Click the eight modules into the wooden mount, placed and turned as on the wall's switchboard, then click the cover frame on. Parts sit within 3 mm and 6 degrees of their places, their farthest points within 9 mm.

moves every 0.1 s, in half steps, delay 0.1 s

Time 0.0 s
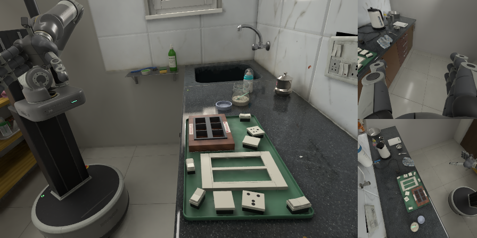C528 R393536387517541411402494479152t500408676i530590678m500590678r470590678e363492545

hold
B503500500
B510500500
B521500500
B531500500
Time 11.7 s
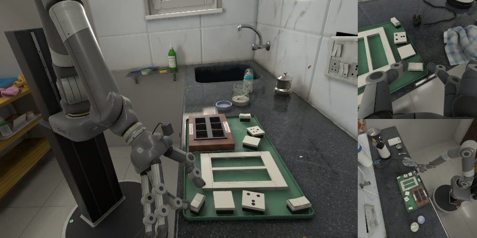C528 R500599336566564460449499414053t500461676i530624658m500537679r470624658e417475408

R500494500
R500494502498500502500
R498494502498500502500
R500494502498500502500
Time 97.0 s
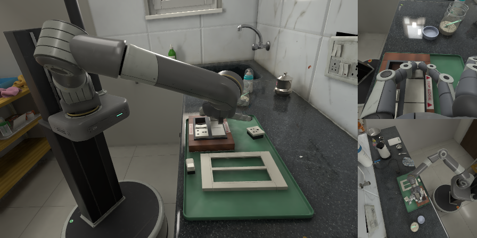C528 R530597431504563578600500495001t500488674i530622659m500512677r470623659e437518368

hold
Rt500493504
R501530504t500487504m500510502
R502504502t500476504m500520502
R502478500496502499500t500464503m500532501e489484504
R505472497494510499500t500456500m500540499
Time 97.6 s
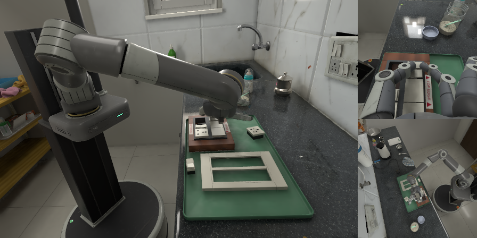C528 R531596431504564577600500495034t500471677i530622659m500528679r470623659e436517368

R511482488492518498500t500477498m500517499
R517494485492526500500t500496498m500502499
R522496484490532500500t500507499m500493500
R520494482490534500500
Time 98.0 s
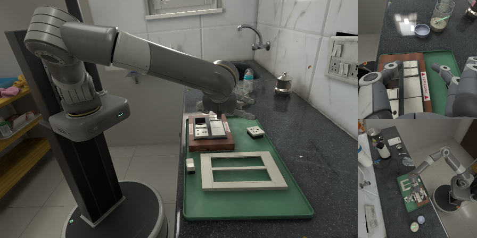C528 R534593428518569570597499476068t500452676i530622659m500544678r470623659e430509371

R520496484489532502500t500505500
R522500482489532502500
R522500482489534502500
R520500484489534504500
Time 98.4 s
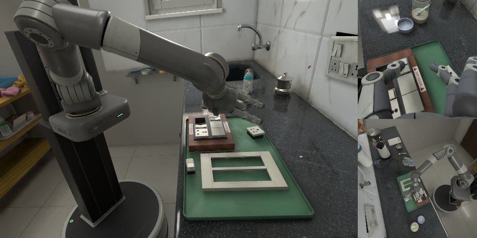C528 R540593423533574558588498452062t500456676i530622659m500541678r470623659e427500377

R522500484489534504500
R524502484489534504500
R522502484491532506500
R524502484491532506500
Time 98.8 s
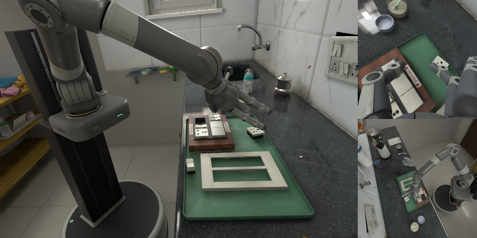C528 R545593419543580542573497432061t500457676i530622659m500541678r470623659e428491387

R524504484491534506500
R522504484491534506500
R522504484491532506500
R524506484492532509500
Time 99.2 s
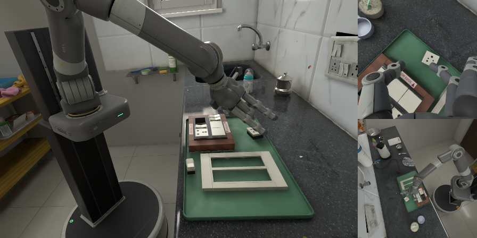C528 R550594415548584525553495415061t500457676i530622659m500541678r470623659e433485399

R526506485492534509500
R526506485492534509500
R524506484492532509500
R519506485495526507500
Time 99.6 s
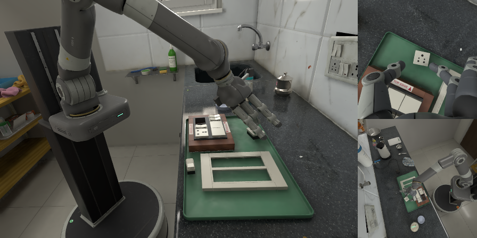C528 R556596411546588509530494405061t500457676i530622659m500541678r470623659e440483413

R514504491497520505500
R507502493497512504500
hold
R498502500
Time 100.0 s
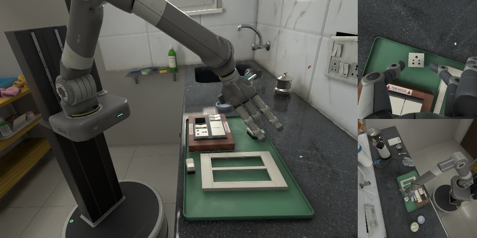C528 R558596410544590503521493402061t500457676i530622659m500541678r470623659e443483417

hold
hold
hold
R504520503
R507538504
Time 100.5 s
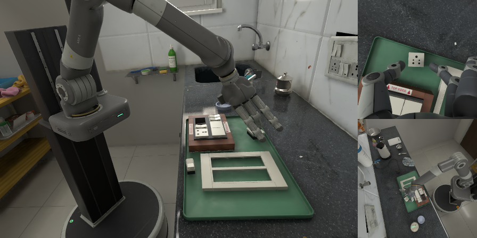C528 R558597410544590503521493402061t500457676i530622659m500541678r470623659e444484417

R508540502
R504528501
R502518500
R500512500t500504500i500503498m500496500r500502498
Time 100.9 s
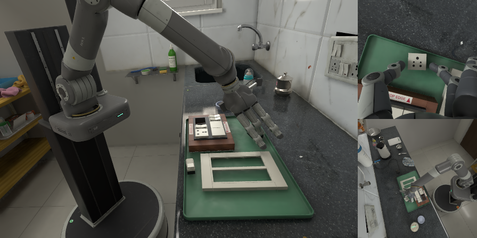C528 R559605411544590503521493402061t500457676i530622659m500541678r470623659e448487416

R500508500t500505500m500495500
hold
Rt500505500m500495500
Rt500505500m500495500
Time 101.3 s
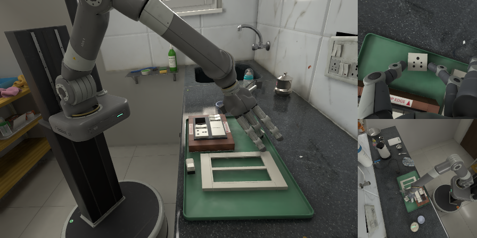C528 R559606411544590503521493402053t500461676i530624657m500537678r470622660e448487416

Rt500505500m500495500
Rt500501500m500499500
Rt500506499i500497502m500490498r500501499
Rt500512497i500493506m500480494r500498502
R500488500t500517495i500492506m500473491r500494505
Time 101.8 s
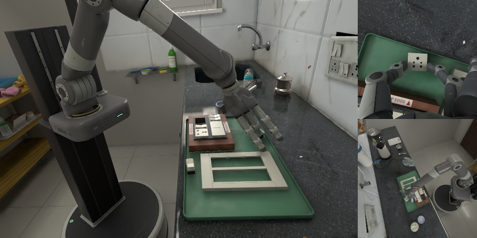C528 R559606411544590503521493402046t500464676i530622659m500533678r470621661e448487416

R500472500t500517495i500492506r500492506
R500444500t500519495i500492506m500474492r500492506e477482502
R498426500t500518495i500492505r500494504
R498448500i500492505r500498501
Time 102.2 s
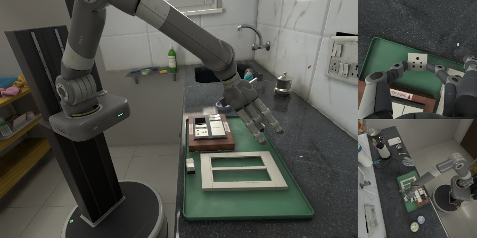C528 R559595410544590503521493402044t500465675i530612667m500533677r470608670e444483417

R500484500i500492505
Ri500492504r500502498
Ri500493504
R495498503i500493504
